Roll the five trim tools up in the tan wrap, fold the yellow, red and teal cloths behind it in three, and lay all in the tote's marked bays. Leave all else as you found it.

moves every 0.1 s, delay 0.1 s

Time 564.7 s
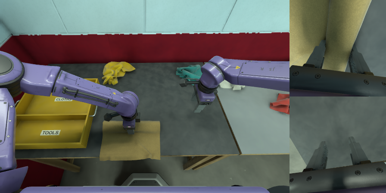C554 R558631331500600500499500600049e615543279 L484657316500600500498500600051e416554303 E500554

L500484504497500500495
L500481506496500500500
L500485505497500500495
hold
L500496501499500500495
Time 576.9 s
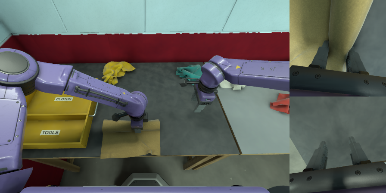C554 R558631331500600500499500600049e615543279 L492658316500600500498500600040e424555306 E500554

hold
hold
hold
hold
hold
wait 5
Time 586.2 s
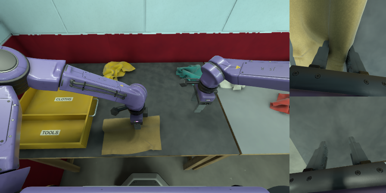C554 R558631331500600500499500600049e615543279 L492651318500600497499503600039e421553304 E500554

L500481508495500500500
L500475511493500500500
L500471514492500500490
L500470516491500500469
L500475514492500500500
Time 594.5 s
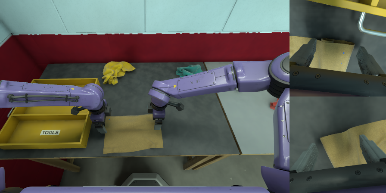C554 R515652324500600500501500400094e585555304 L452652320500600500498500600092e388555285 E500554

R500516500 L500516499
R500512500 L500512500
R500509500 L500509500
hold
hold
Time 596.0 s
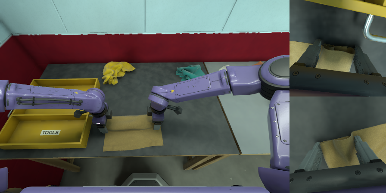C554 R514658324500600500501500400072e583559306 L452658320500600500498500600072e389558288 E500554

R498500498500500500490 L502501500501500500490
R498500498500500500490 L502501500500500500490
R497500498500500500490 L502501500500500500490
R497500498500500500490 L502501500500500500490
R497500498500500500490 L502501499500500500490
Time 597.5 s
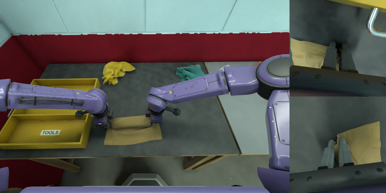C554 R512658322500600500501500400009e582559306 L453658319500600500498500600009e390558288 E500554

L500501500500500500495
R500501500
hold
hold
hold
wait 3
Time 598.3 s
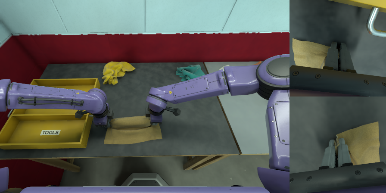C554 R512658322500600500501500400009e582559306 L453658319500600500498500600008e390558288 E500554

hold
hold
hold
hold
hold
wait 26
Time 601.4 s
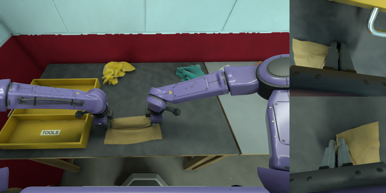C554 R512658322500600500501500400009e582559306 L453658319500600500498500600008e390558288 E500554

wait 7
R500499500 L500500501
R500497500499499500500 L500498501
R500494500 L500494501499500500500
R499490500498499500500 L500490500
R499487499498498500500 L501487500498500500500
R499484499498498500500 L501485500
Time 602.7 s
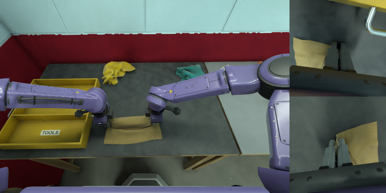C554 R512657322500600499501499400009e582558306 L454657320500600500498500600008e390557288 E500554

R499483499498498500500 L501484500498500500500e499495497
R499483499498498500500 L501483501498500500500e499496497
R499484499498498500500 L501484501498500500500
R499485499498498500500 L501485501498500500500
R500488500 L501488501498500500500
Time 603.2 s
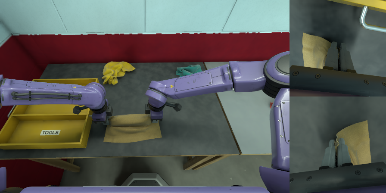C554 R512651322500600496504496400008e583555305 L454651320500600497499503600008e389555287 E500554

R500491500 L501491500
R500495500499499500500
hold
L500499500
hold
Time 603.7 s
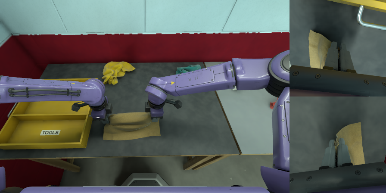C554 R512647322500600495506495400008e584554304 L454647320500600495499505600008e389553286 E500554

hold
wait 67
R500496500 L500496500
R500492500499500501500 L500492500499500500500
R500485499498499501500 L500484500498500500500
R500478499497498501500 L500478500497500500500
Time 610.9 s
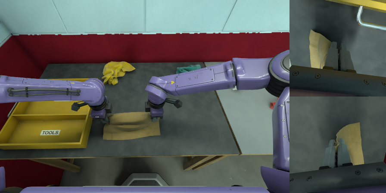C554 R512647322500600495506495400008e584553304 L454647320500600495499505600008e389553286 E500554

R500471499496497500500 L500471500496500500500
R500465499495497500500 L500466499495500500500e498488493
R500461499495496500500 L500461499494500500500e498487492
R500459499494496501500 L500459500494500500500
R501459499494496501500 L500459500494500500500
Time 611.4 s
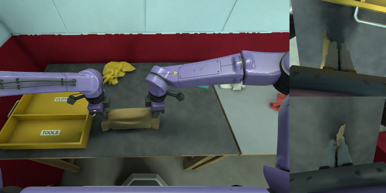C554 R512636322500599489509489401008e586549302 L454636320500600490499510599008e389548283 E500554

R501460499494496501500 L500459500494500500500
R501463500495497500500 L500463500494500500500
R500468499495497500500 L499467500495500500500
R500474499 L499475500496500500500
R500482499497498500500 L499482499
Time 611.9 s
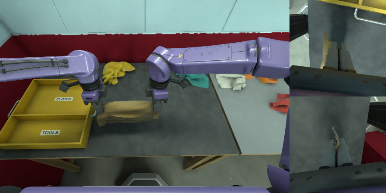C554 R512621321499598482514483403008e587543299 L454621320500598483498517598008e389542281 E500554

R500489500 L500489500
hold
hold
hold
hold
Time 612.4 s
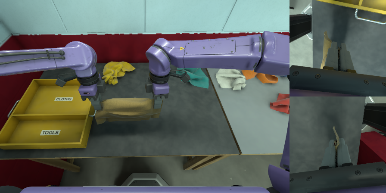C554 R512616321500598480516480403008e586541299 L454616320500598481499519598008e390540280 E500554

hold
hold
hold
hold
hold
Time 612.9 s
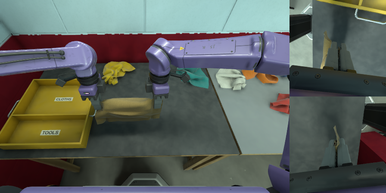C554 R512616321500598480516480403008e586541299 L454616320500598481499519598008e390540280 E500554

hold
B501500502
hold
B501500504
B501500504
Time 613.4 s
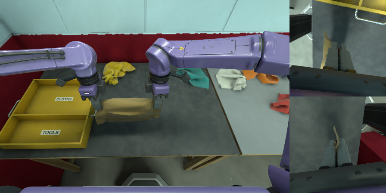C554 R512616321500598480516480403008e586541299 L454616320500598481499519598008e390540280 E500554

B502500505
B503500505
B503500506
B503500507
B502500507
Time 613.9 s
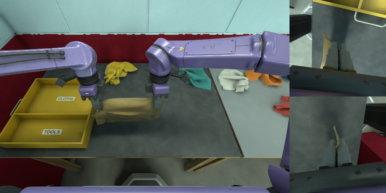C554 R512616321500598480516480403008e586541299 L454616320500598481499519598008e390540280 E500554

B503500507
B503500508
B504500508
B503500509
B504500509
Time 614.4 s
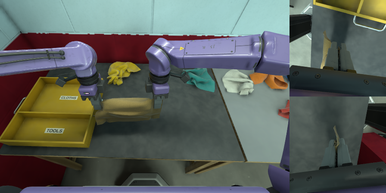C554 R512616321500598480516480403008e586541299 L454616320500598481499519598008e390540280 E500554

B504500509
B504500509
B504500509
B504500510
B504500509
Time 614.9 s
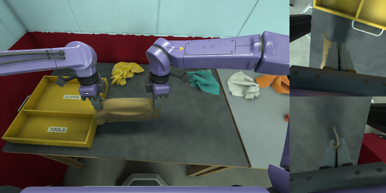C554 R512616321500598480516480403008e586541299 L454616320500598481499519598008e390540280 E500554

B503500509
B504500509
B504500509
B504500509
B503500508
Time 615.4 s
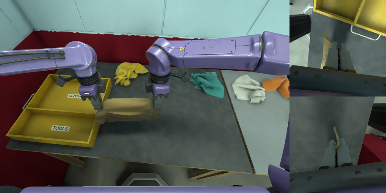C554 R512616321500598480516480403008e586541299 L454616320500598481499519598008e390540280 E500554

B503500508
B503500507
B503500507
B502500506
B502500505
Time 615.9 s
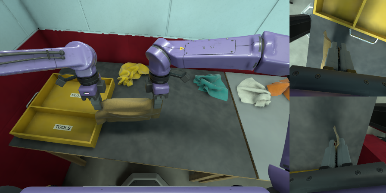C554 R512616321500598480516480403008e586541299 L454616320500598481499519598008e390540280 E500554

B502500505
B502500504
B502500504
hold
B501500502
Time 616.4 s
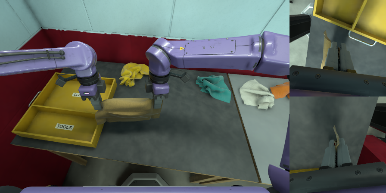C554 R512616321500598480516480403008e586541299 L454616320500598481499519598008e390540280 E500554

hold
hold
B500500501
hold
B501500502
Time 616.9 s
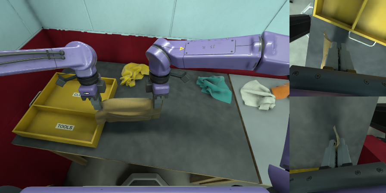C554 R512616321500598480516480403008e586541299 L454616320500598481499519598008e390540280 E500554

B501500502
B501500504
B502500504
B502500505
B502500506
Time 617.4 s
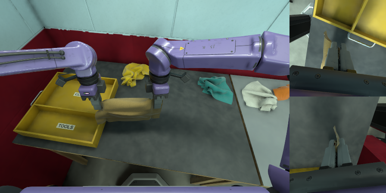C554 R512616321500598480516480403008e586541299 L453616320500598481499519598008e390540280 E500554

B502500507
B503500507
B503500507
B504500507
B504500508
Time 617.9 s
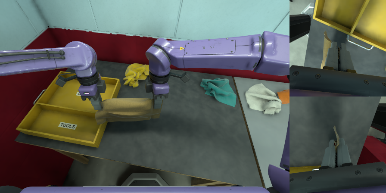C554 R512616321500598480516480403008e586541299 L454616320500598481499519598008e390540280 E500554

B504500508
B503500509
B503500509
B504500510
B504500509
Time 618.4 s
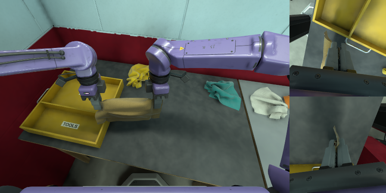C554 R512616321500598480516480403008e586541299 L454616320500598481499519598008e390540280 E500554

B504500509
B504500509
B504500510
B504500509
B504500509
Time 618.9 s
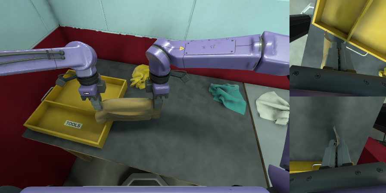C554 R512616321500598480516480403008e586541299 L454616320500598481499519598008e390540280 E500554

B504500508
B503500508
B503500508
B503500508
B503500507
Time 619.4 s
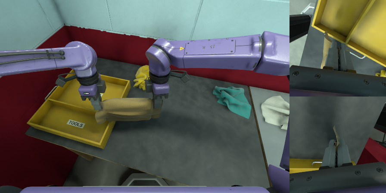C554 R512616321500598480516480403008e586541299 L454616320500598481499519598008e390540280 E500554

B502500506
B502500505
B502500505
B502500504
B502500504
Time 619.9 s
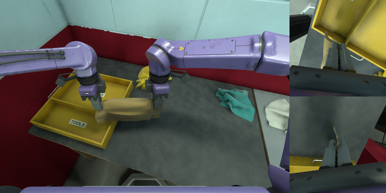C554 R512616321500598480516480403008e586541299 L454616320500598481499519598008e390540280 E500554

hold
B501500502
hold
hold
B500500501
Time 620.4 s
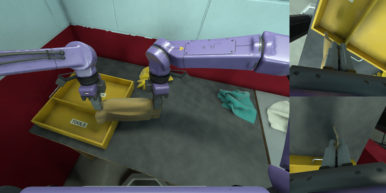C554 R512616321500598480516480403008e586541299 L454616320500598481499519598008e390540280 E500554

B501500503
B502500505
B503500506
B503500507
B503500508
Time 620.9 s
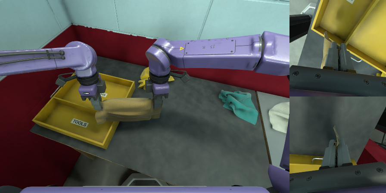C554 R512616321500598480516480403008e586541299 L454616320500598481499519598008e390540280 E500554

B503500509
B504500508
B503500507
B503500506
B502500505
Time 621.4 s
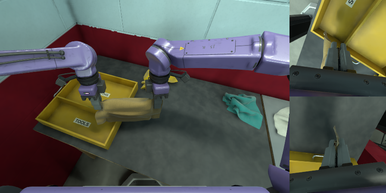C554 R512616321500598480516480403008e586541299 L454616320500598481499519598008e390540280 E500554

B501500503
hold
hold
hold
hold
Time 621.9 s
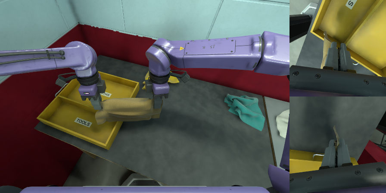C554 R512616321500598480516480403008e586541299 L454616320500598481499519598008e390540280 E500554

hold
hold
hold
hold
hold
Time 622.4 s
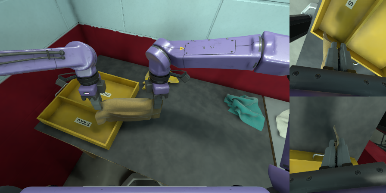C554 R512616321500598480516480403008e586541299 L454616320500598481499519598008e390540280 E500554

hold
hold
R495500500500501500500 L495500502500501500500
R489500500500502500500 L489500504500502500500
R479501500500504500500 L479501508500503500500
R471502500500505500500 L471502511500505500500
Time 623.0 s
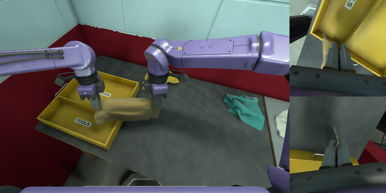C554 R510616321500598480515480403008e585542299 L452616321500598481500519598008e389541280 E500554

R466502500500506500500 L466502514500506500500
R464502501500506500500 L464502515500507500500
R465502501500506500500 L466502514500506500500
R467502500500506501500 L468502514500506500500
R468502500500506501500 L470502513500506501500e490511494
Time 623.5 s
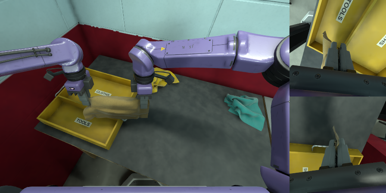C554 R498617322499598480507480402008e576543303 L439617326499598480508520598008e385544276 E500554

R469502500500506501500 L470502513500506501500
R469501500500506500500 L471502512500505501500
R469501500500506500500 L471502512500505500500
R469502500500505500500 L471502512500505500500
R469502500500505500500 L471502512500506500500
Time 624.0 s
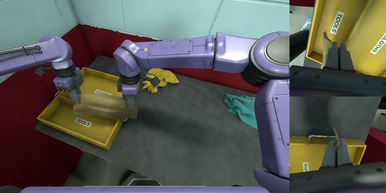C554 R485618322497598480499480402008e565545305 L428618331497598481515520597008e382547274 E500554

R469502501501505500500 L471502512500506500500
R469501501501506501500 L471501512500506500500
R469502501501506501500 L471501512500505500500
R468502500500506501500 L471501512500506500500
R467502501500506500500 L470502513500506500500
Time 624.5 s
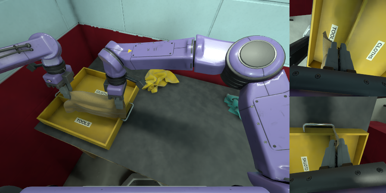C554 R473619322495598481492480402008e555547305 L416619335496598481523520595008e380550273 E500554

R464502501500506500500 L468502514500506500500
R462502501500507500500 L466502515500506501500
R462502500500507500500 L466502514500507501500e498509501
R468502500 L471501512501506501500
R475501500501504501500 L478501509501505500500
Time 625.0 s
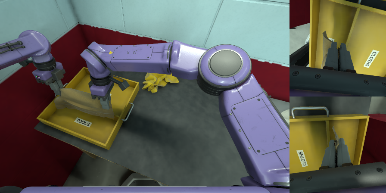C554 R459620322494598481483480403008e541551304 L404620341494598481531520593008e380552273 E500554

R485500500501503501500 L487500506
L494500503
hold
hold
R500500500
